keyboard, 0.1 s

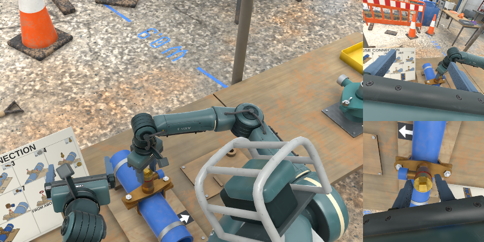R -88 1114 867, 1 100 1, -59 1 -81, 47. L -211 792 634, -21 29 93, 98 1 22, 110. Base. Camera 1327, 1 71 70, 100 -2 0

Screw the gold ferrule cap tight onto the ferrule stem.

R> e9 x16
